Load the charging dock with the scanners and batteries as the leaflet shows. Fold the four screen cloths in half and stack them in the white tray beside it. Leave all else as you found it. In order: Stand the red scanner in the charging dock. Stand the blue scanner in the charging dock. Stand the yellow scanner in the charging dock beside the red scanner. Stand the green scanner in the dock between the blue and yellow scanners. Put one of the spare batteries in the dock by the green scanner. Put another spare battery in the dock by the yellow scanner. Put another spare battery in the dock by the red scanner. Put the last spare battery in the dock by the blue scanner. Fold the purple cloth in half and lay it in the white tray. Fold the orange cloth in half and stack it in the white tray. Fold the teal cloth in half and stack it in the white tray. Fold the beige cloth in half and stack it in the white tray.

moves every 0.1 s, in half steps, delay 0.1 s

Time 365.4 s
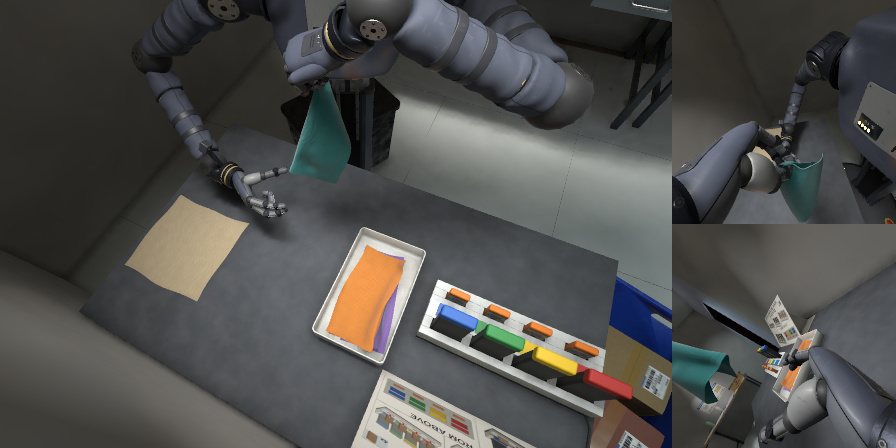C561 R456683377600495504504508400092t515493624i524600625m506600625r490540566l479539560e372645457 L487606380505594534599500485000t514457623i523445625m506443625r490457556l478458551e577600358

R497474494506496519500 L500524500
R498472492507496517500 L500522500
R499472493508496518500 L500522500
R500470496508496518500 L500522500e511504504
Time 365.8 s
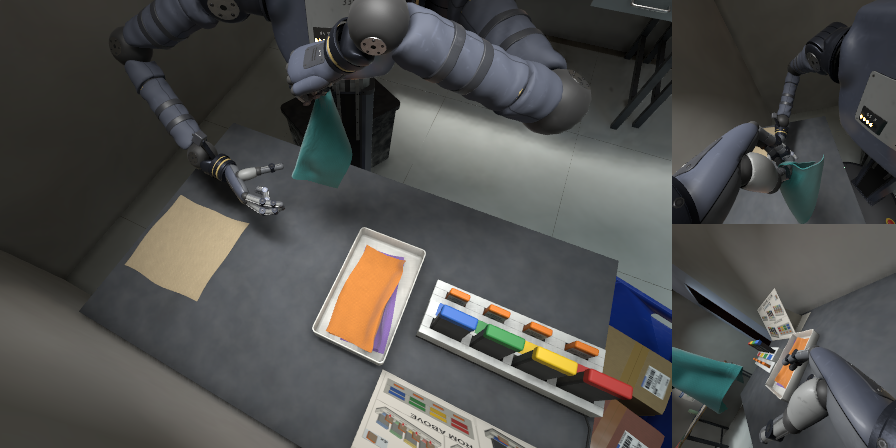C561 R455677376599509507505514401092t515493624i524600625m506600625r490540566l479539560e366635453 L487611380505594534599500485000t514457623i523445625m506443625r490457556l478458551e578603359

R501470494507496517500 L500522500e510508503
R503470495507494517500 L502522501
R506470497507494520500 L502524501
R508470498508496518500 L501522498
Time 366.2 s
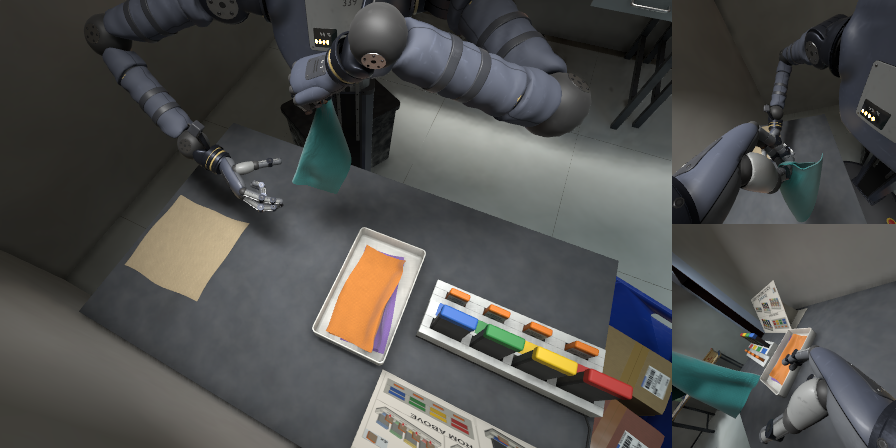C561 R455672375597521511507521402092t515493624i524600625m506600625r490540566l479539560e360624447 L487616380505594534599500485000t514457623i523445625m506443625r490457556l478458551e579606359

R508478498505498512500 L500516500
R507486499502498508500 L500510500
R507490499501498507500 L500506500
R508490498502498505500 L500506500
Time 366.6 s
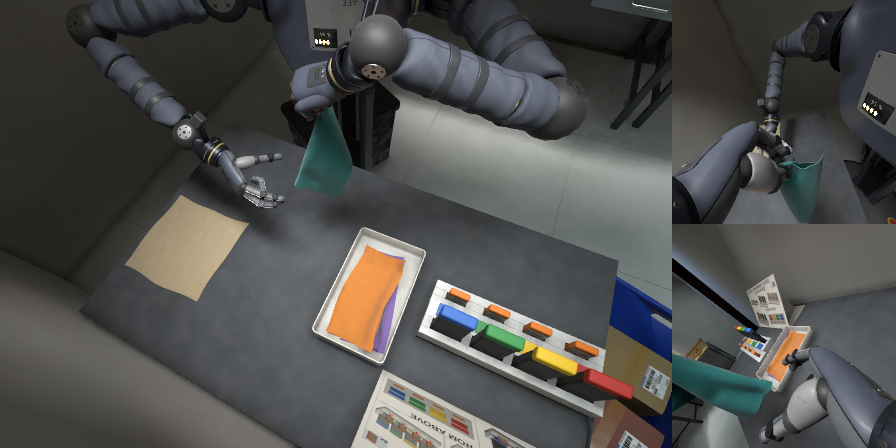C561 R457668375595530514506525403092t515493624i524600625m506600625r490540566l479539560e358615442 L487619380505594534599500485000t514457623i523445625m506443625r490457556l478458551e580608360

R510492499503498504500 L500506500
R507492499503498506500 L500508500
R506490501 L500506500
R507488499502500505500 L500506500
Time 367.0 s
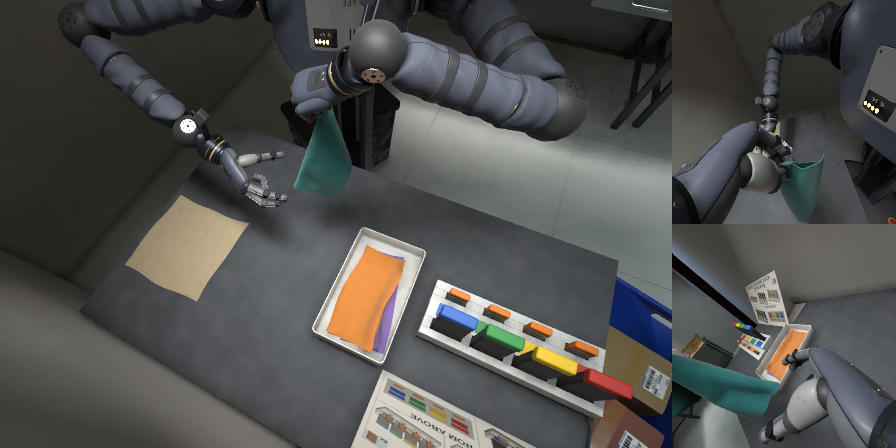C561 R459666374593533515507526404092t515493624i524600625m506600625r490540566l479539560e358612438 L487621380505594534599500485000t514457623i523445625m506443625r490457556l478458551e580609360

R509490500502498505500 L502506501
R505492498502498505500 L501506503
hold
R500500500501500503500 L500500500
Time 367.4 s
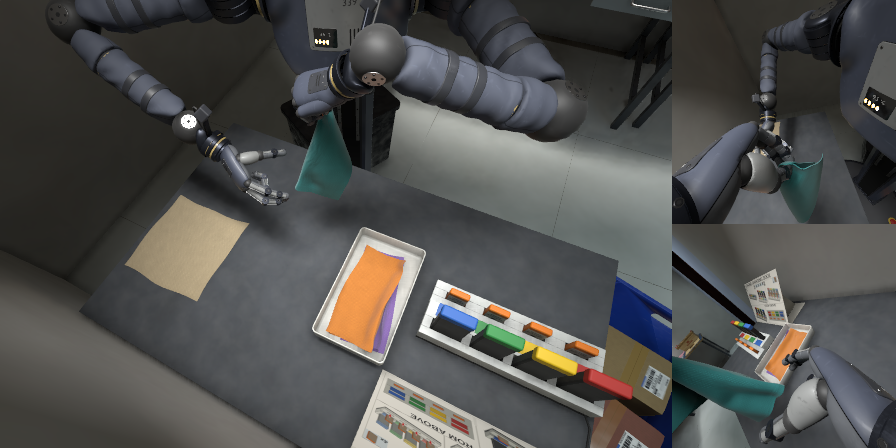C561 R460664374592536516506528404092t515493624i524600625m506600625r490540566l479539560e358606433 L487622380505594534599500485000t514457623i523445625m506443625r490457556l478458551e580609360

hold
R500498500500500500500
R500500500
L500500500
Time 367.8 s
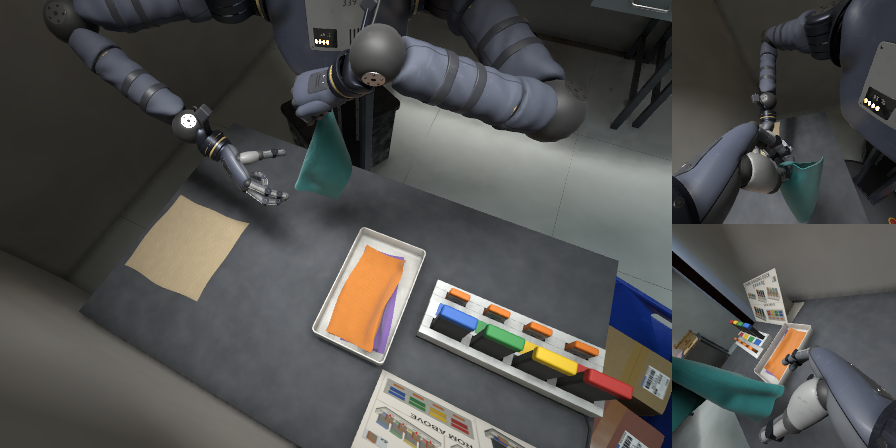C561 R460664374592536516506528404092t515493624i524600625m506600625r490540566l479539560e358604432 L487622380505594534599500485000t514457623i523445625m506443625r490457556l478458551e580610360

hold
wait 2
R510504503
R519508503
R527510505
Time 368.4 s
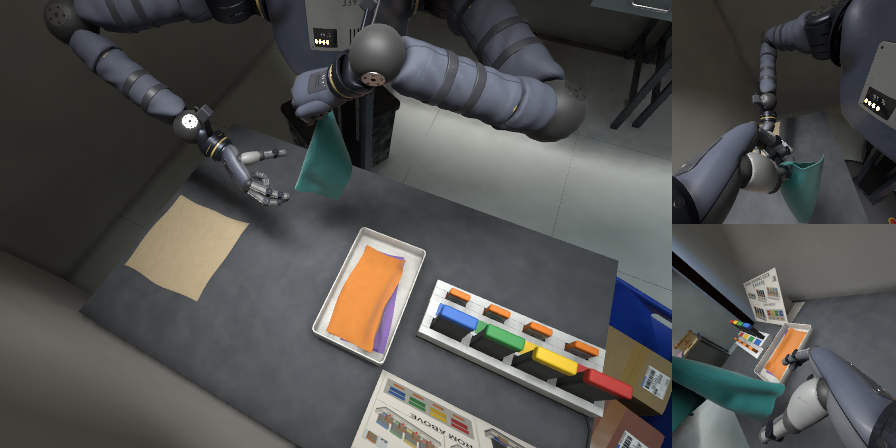C561 R461665375592536516506528404092t515493624i524600625m506600625r490540566l479539560e358605432 L487622380505594534599500485000t514457623i523445625m506443625r490457556l478458551e580610360

R531510506
R533512507e508524477
R531512506
R530514507
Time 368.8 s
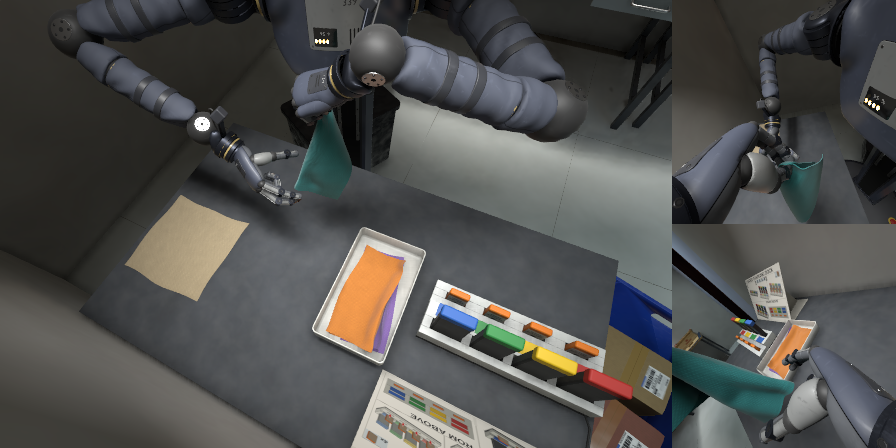C561 R467667376592536516506528404092t515493624i524600625m506600625r490540566l479539560e359609426 L487622380505594534599500485000t514457623i523445625m506443625r490457556l478458551e580609360

R531512506
R525510504e509524484
R519506503e506522494
hold
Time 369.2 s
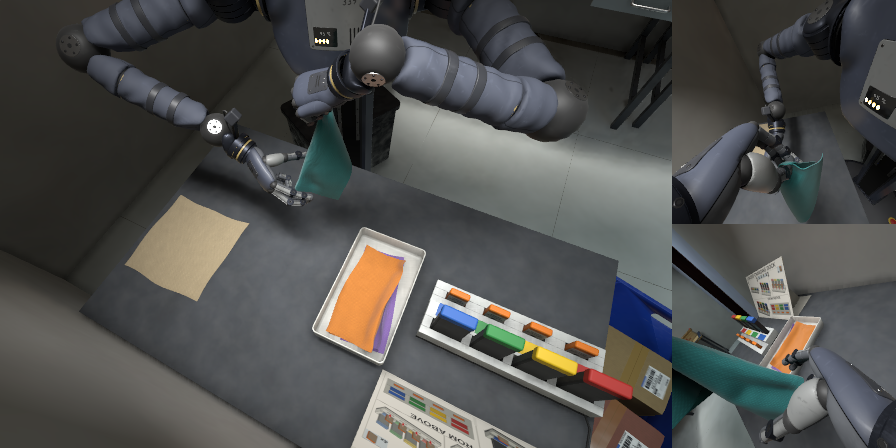C561 R473670377592536516506528404092t515493624i524600625m506600625r490540566l479539560e361614422 L487622380505594534599500485000t514457623i523445625m506443625r490457556l478458551e580609360

hold
R500500500
hold
hold
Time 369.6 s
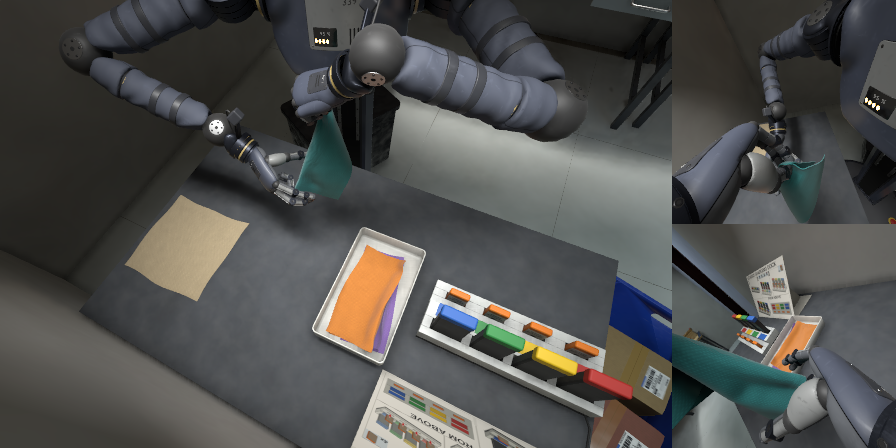C561 R474670377592536516506528404092t515493624i524600625m506600625r490540566l479539560e361616422 L487622380505594534599500485000t514457623i523445625m506443625r490457556l478458551e580609360

hold
hold
hold
hold
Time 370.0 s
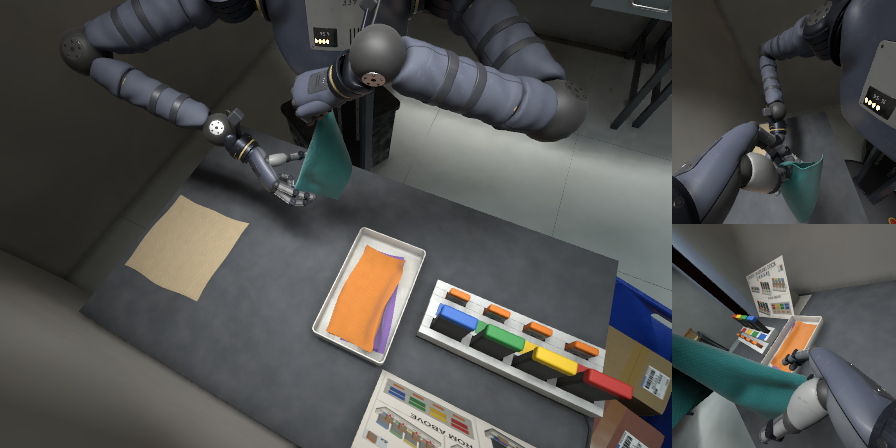C561 R474670377592536516506528404092t515493624i524600625m506600625r490540566l479539560e361616422 L487622380505594534599500485000t514457623i523445625m506443625r490457556l478458551e580609360

hold
hold
hold
hold
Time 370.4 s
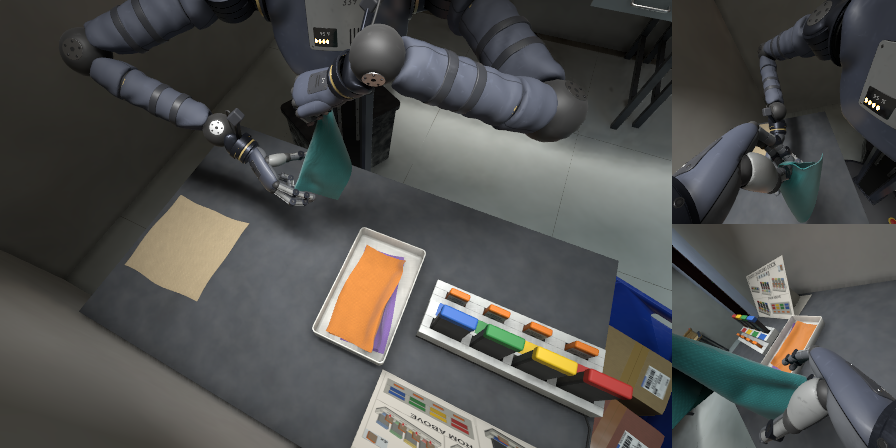C561 R474670377592536516506528404092t515493624i524600625m506600625r490540566l479539560e361616422 L487622380505594534599500485000t514457623i523445625m506443625r490457556l478458551e580609360

hold
Rt500505500i500495500m500495500
hold
Ri500495500m500495500
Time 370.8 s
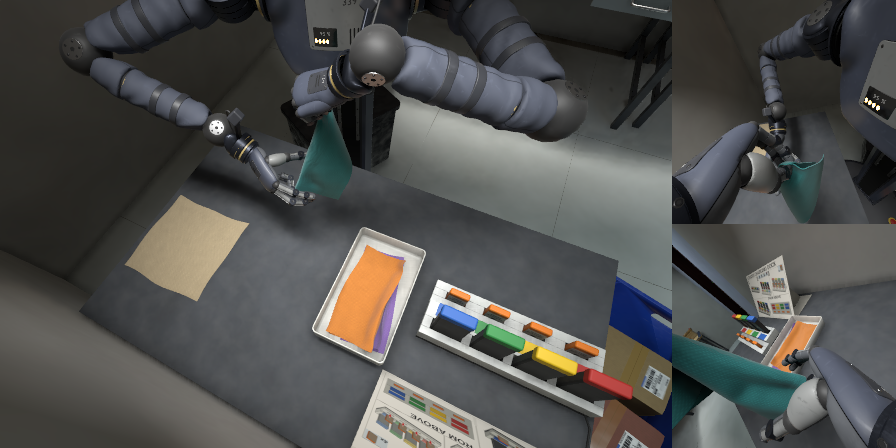C561 R474670377592536516506528404087t515496625i524597626m506598625r490540566l479539560e361616422 L487622380505594534599500485000t514457623i523445625m506443625r490457556l478458551e580609360

Rt500504500i500495500m500495500
Rt500504500i500495500m500495500
Rt500504500i500495500m500495500
Rt500504500i500495500m500495500
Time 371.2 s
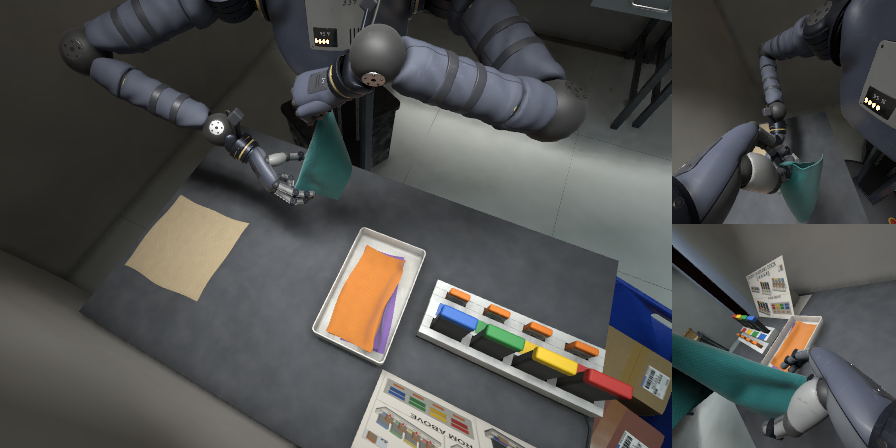C561 R474670377592536516506528404075t515501625i524591625m506591625r490540566l479539560e361616422 L487622380505594534599500485000t514457623i523445625m506443625r490457556l478458551e580609360

Rt500504500i500495500m500495500
Rt500504500i500495500m500495500
Rt500504500i500495500m500495500
Rt500504500i500495500m500495500
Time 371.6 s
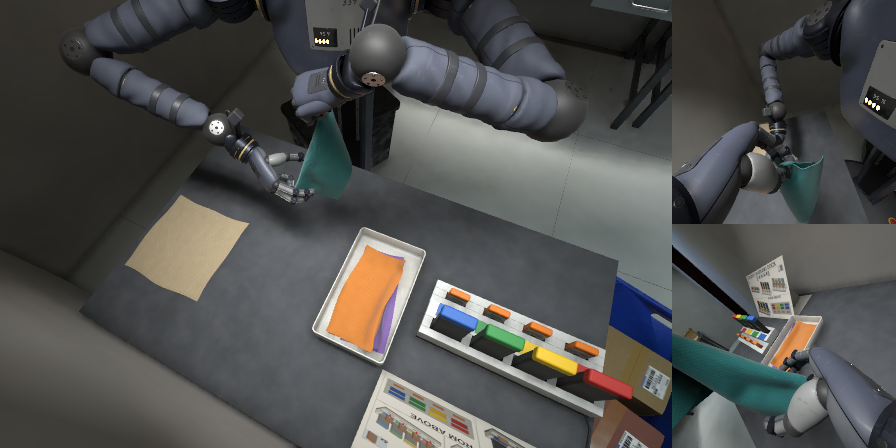C561 R474670377592536516506528404065t515505625i524585625m506586625r490540566l479539560e361616422 L487622380505594534599500485000t514457623i523445625m506443625r490457556l478458551e580609360

Rt500504500i500495500m500495500
Rt500504500i500495500m500495500
Rt500504500i500495500m500495500
Rt500504500i500495500m500495500
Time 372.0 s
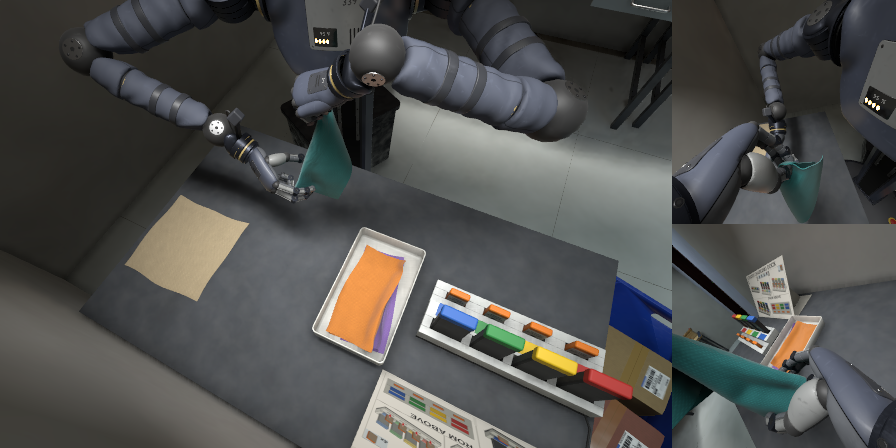C561 R474670377592536516506528404054t515510625i524579625m506579625r490540566l479539560e361616422 L487622380505594534599500485000t514457623i523445625m506443625r490457556l478458551e580609360

Rt500504500i500495500m500495500
Rt500504500i500495500m500495500
Rt500505500i500495500m500495500
Rt500505500i500495500m500495500
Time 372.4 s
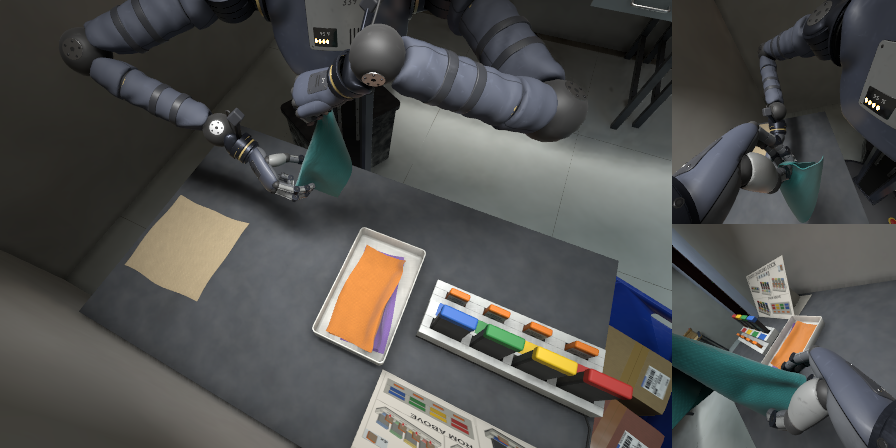C561 R474670377592536516506528404043t515515625i524573625m506573625r490540566l479539560e361616422 L487622380505594534599500485000t514457623i523445625m506443625r490457556l478458551e580609360

Rt500505500i500495500m500495500
Rt500505500i500495500m500495500
Rt500505500i500495500m500495500
Rt500505500i500495500m500495500
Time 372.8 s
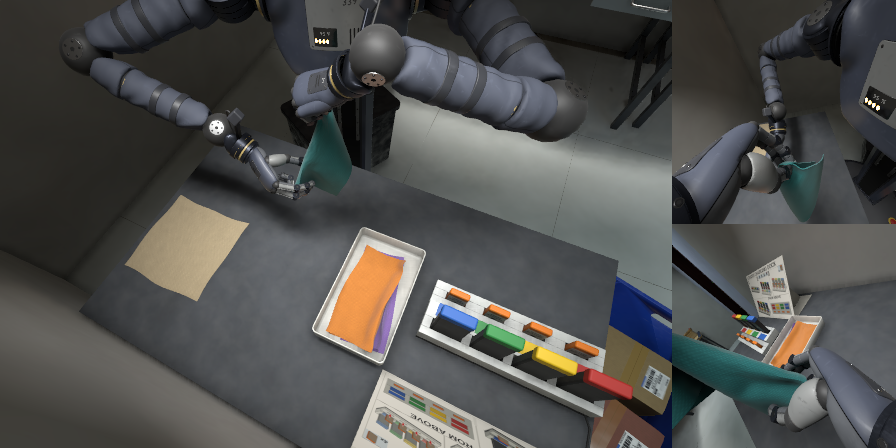C561 R474670377592536516506528404031t515521625i524566625m506567625r490540566l479539560e361616422 L487622380505594534599500485000t514457623i523445625m506443625r490457556l478458551e580609360

Rt500505500i500495500m500495500
Rt500505500i500495500m500495500
Rt500506500i500494500m500495500
Rt500506500i500494500m500495500
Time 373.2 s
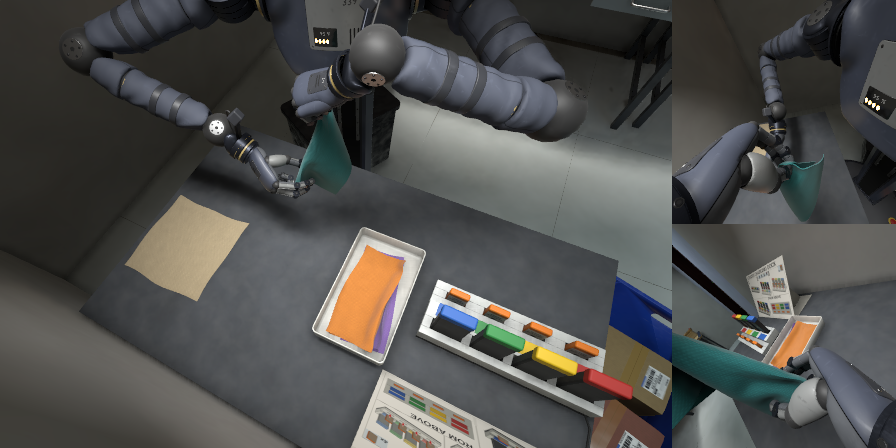C561 R474670377592536516506528404019t515526625i524560626m506561625r490540566l479539560e361616422 L487622380505594534599500485000t514457623i523445625m506443625r490457556l478458551e580609360

Rt500506500i500494500m500495500
Rt499506500i500494500m500495500
Rt499506500i500494500m500495500
Rt500506500i500494499m500495500
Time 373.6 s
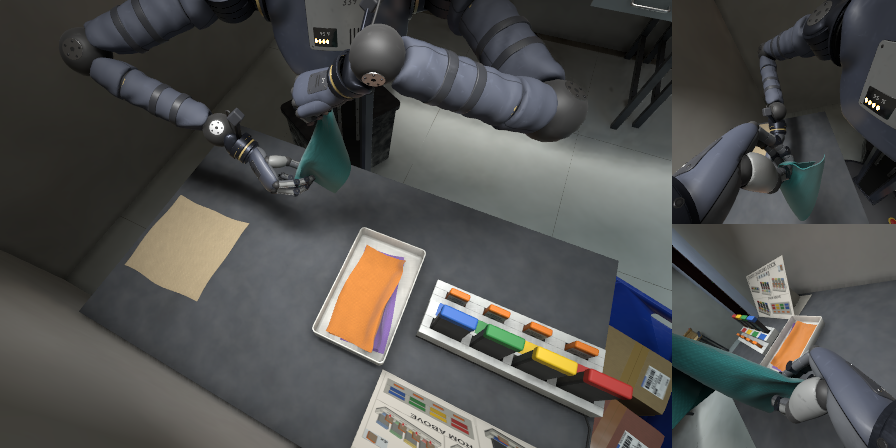C561 R474670377592536516506528404006t515533625i524553626m506555625r490540566l479539560e361616422 L487622380505594534599500485000t514457623i523445625m506443625r490457556l478458551e580609360

Rt500506500i500494499m500495500
Rt500506500m500494500
Rt500508499
Rt501510497i498496498m500494497l500500499
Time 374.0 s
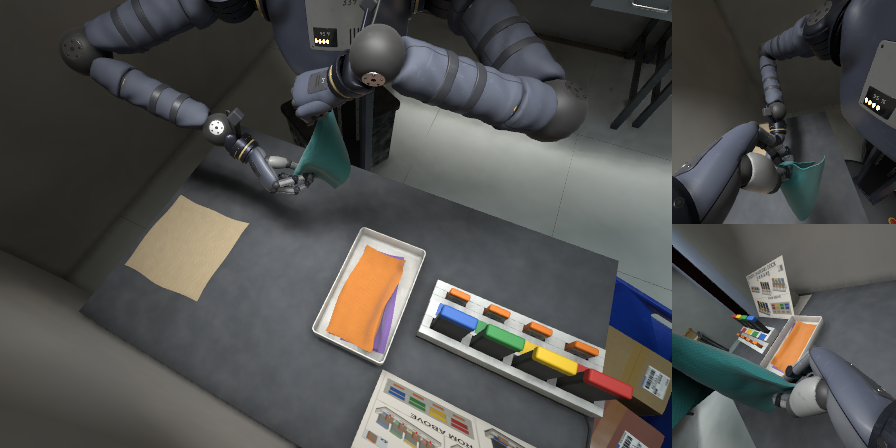C561 R474670377592536516506528404000t515535626i525548625m507552627r490540566l479539560e361616422 L487622380505594534599500485000t514457623i523445625m506443625r490457556l478458551e580609360

Rt502518494i497493497m499491494r500500498l500500498
Rt502524491i496491496m498488493r500500497l500500497
Rt503525491r500500497l501500497
Rr500500497
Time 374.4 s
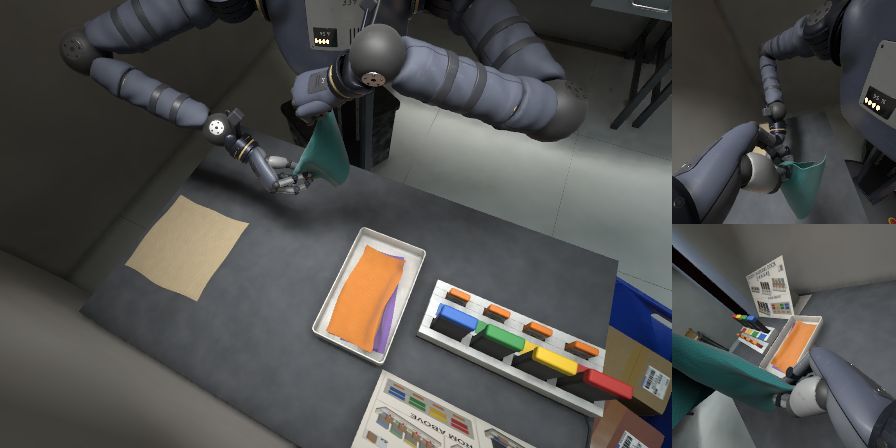C561 R474670377592536516506528404000t514536626i523547624m505551627r490540564l479539558e361616422 L487622380505594534599500485000t514457623i523445625m506443625r490457556l478458551e580609360

Rr500500497l501501497
Rr500500497
Rr500500497l500500498
Rr500501497l500500498
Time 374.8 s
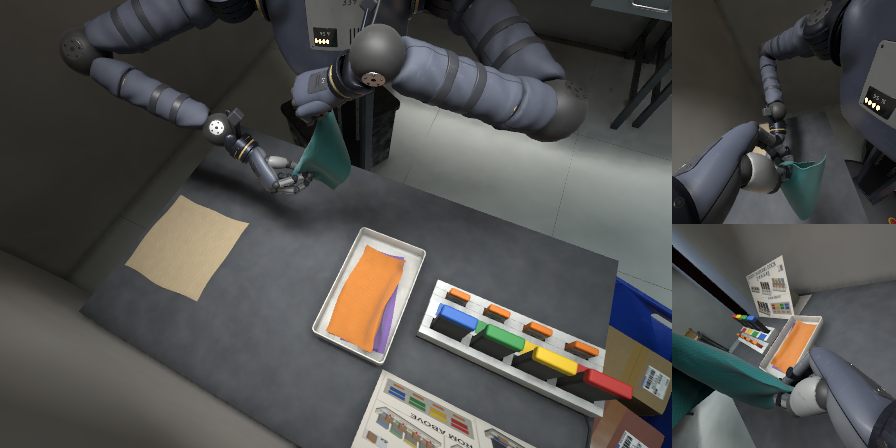C561 R474670377592536516506528404000t514536626i522547624m504549626r490540560l479540554e361616422 L487622380505594534599500485000t514457623i523445625m506443625r490457556l478458551e580609360

Rl500500498
Rr500501498l500501498
hold
Rr499501499l500501499
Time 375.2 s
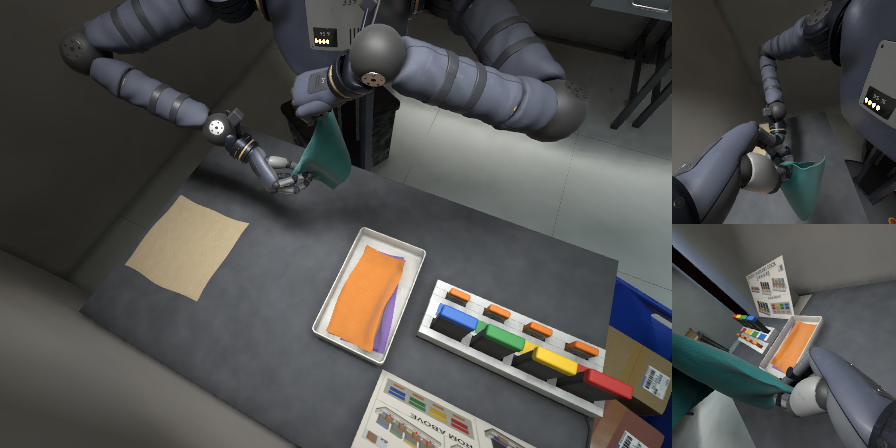C561 R474670377592536516506528404000t514536626i522547624m504549626r490541558l479540552e361616422 L487622380505594534599500485000t514457623i523445625m506443625r490457556l478458551e580609360

R499500497499500502500l500501499
R498502492495496504500r500501499 L502502501497500501500
R496502486493492508500r500501499l500501499 L502504501497502501500
R494502481490490510500 L502508501497504501500
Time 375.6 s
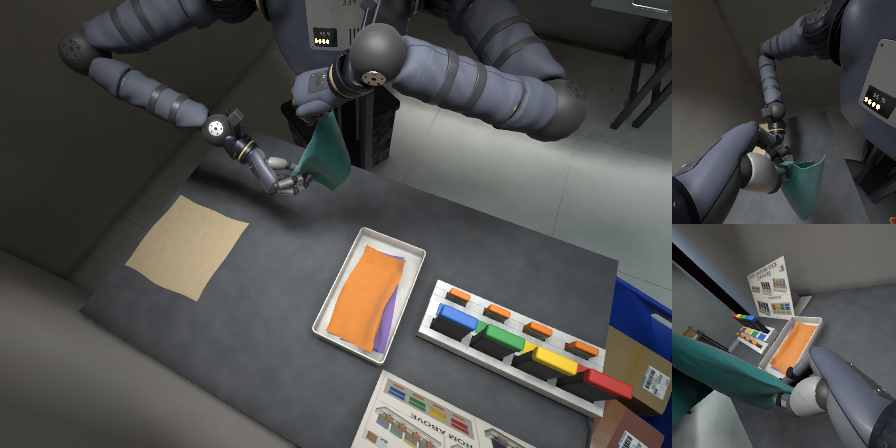C561 R473670376591538517507526404000t514536626i522547624m504549626r490541557l478541551e361615421 L487622380505594533599500485000t514457623i523445625m506443625r490457556l478458551e580609360

R496500475489486512500r500502499 L504510502496504503500
R495502472488484514500 L504512502495504502500
R494502469485484515500 L504512502495504502500
R493504471484484516500 L503516504495504502500
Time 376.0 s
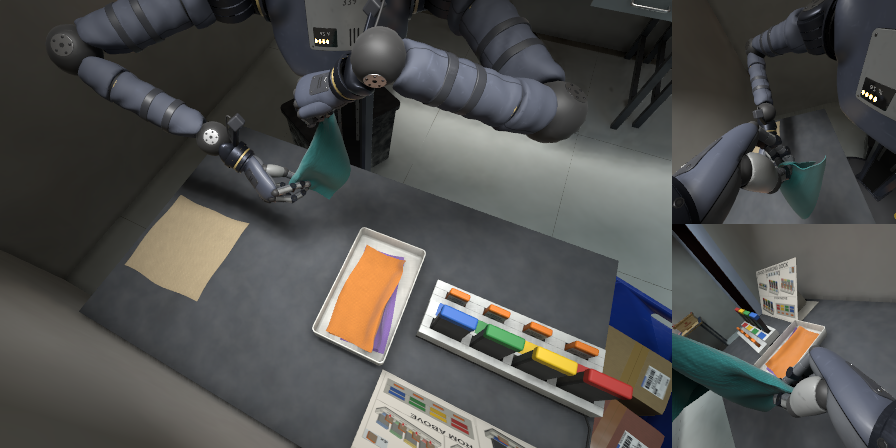C561 R472671370585548522515519403000t514536626i522547624m504549626r490543556l478542551e363609414 L488625380505595530598500482000t514457623i523444625m506443625r490457556l478458551e581611361

R493504471484484516500 L503516504495504502500
R491502470484484516500 L501518503495506502500
R493502471484484516500 L502518501495506502500
R494502469484484516500 L502520501495504502500
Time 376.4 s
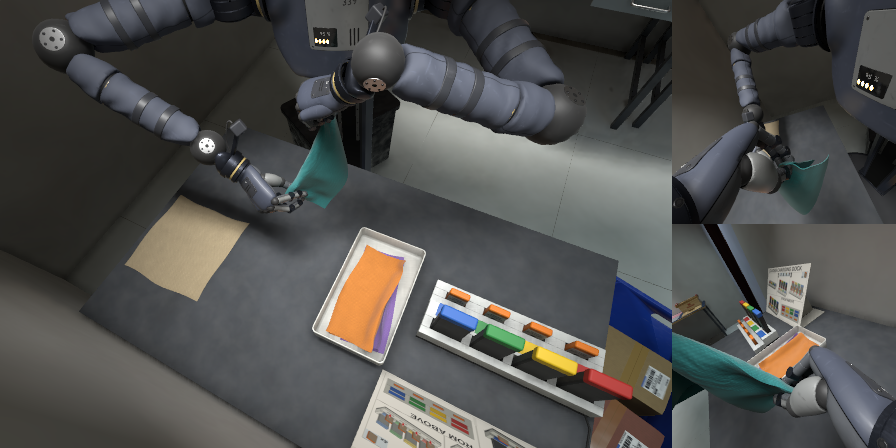C561 R470672364575561525525510404000t514537625i522547624m504549626r490543556l478542550e366602406 L488628381505596526597501478000t514457623i523444625m506443625r490457556l478458551e582612361

R494502469484482516500 L500520500495504502500
R494502469484482516500 L499522502495506502500
R493504471484484516500 L500524500495506502500
R493504471485484515500 L500524500495504502500
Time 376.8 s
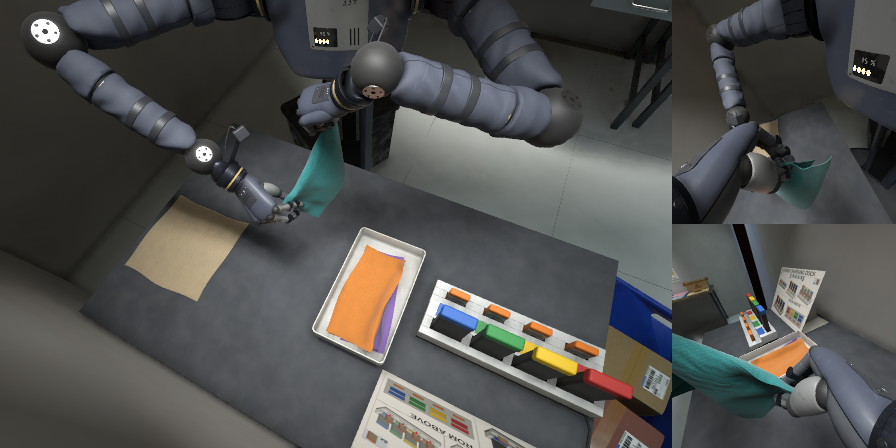C561 R468673358564572527536503407000t514537625i523547624m504549626r490543556l478542550e370594399 L488633381505597522597501474000t514457623i523444625m506443625r490457556l478458551e582615362

R493502471485484515500 L498524499495504502500
R493502471484484516500 L496526498495504502500
R493504471484484516500t503523492 L496528498495504502500
R495504472486484517500 L497530496495506502500
